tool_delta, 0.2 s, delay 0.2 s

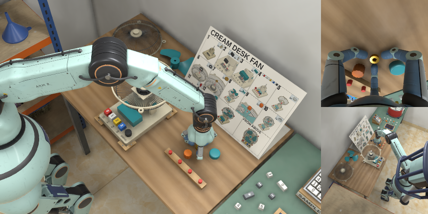R 140 1169 648, 0 100 0, 85 0 -52, 34, tips 0 -25 132, 22 13 132, -21 12 132. Base. Camera 1168, 0 81 58, 100 0 0

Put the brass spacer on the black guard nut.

R500500501500500500487t500507500i494497500m506497500 B500500500
